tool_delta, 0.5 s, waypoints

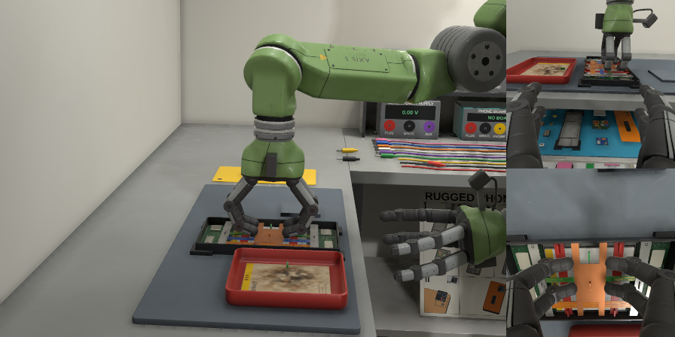R 32 365 1082, -1 100 0, 100 1 -8, 36, tips 18 -27 130, 18 25 130, -18 25 130, -18 -26 130. L 206 351 1008, -98 17 7, 7 0 100, 126, tips 18 74 147, 18 -74 147, -18 -74 146, -18 74 147. Base. Camera 379, 0 24 97, 100 -1 0

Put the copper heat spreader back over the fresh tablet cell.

R501500492500500500506t500498500i500503500m500503500r500496500 L500500500t500500500i500501500m500500500r500500501 B500500500
